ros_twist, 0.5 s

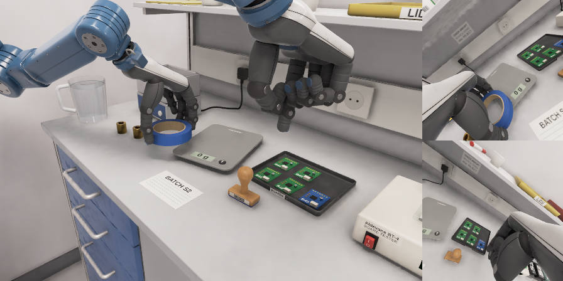R 592 -523 193, 5 0 -100, 99 -10 5, 0, tips 30 62 114, 24 68 177, 9 62 105, -14 57 94, -32 55 85. L 590 -197 71, 1 0 -100, -100 -1 -1, 102, tips 22 -7 177, 30 -131 178, 6 -130 178, -18 -126 173, -39 -129 154. Camera 198 -775 384, 61 66 -44, 74 -67 1

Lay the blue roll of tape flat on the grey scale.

right_twist: {linear: {x: 0.000, y: 0.000, z: 0.000}, angular: {x: 0.00, y: 0.00, z: 0.00}}
right_gripper: {position: 0.000}
right_thumb: {thumb_x: 0.000, thumb_y: 0.000, thumb_z: 0.000}
right_index: {index_x: 0.000, index_y: 0.000, index_z: 0.000}
right_middle: {middle_x: 0.000, middle_y: 0.000, middle_z: 0.000}
right_ring: {ring_x: 0.000, ring_y: 0.000, ring_z: 0.000}
right_little: {little_x: 0.000, little_y: 0.000, little_z: 0.000}
left_twist: {linear: {x: 0.172, y: -0.107, z: -0.035}, angular: {x: 0.00, y: -0.02, z: -0.57}}
left_gripper: {position: 0.088}
left_thumb: {thumb_x: -0.003, thumb_y: 0.000, thumb_z: -0.001}
left_index: {index_x: 0.000, index_y: 0.000, index_z: 0.000}
left_middle: {middle_x: 0.000, middle_y: 0.000, middle_z: 0.000}
left_ring: {ring_x: 0.000, ring_y: 0.000, ring_z: 0.000}
left_little: {little_x: 0.000, little_y: 0.000, little_z: 0.000}
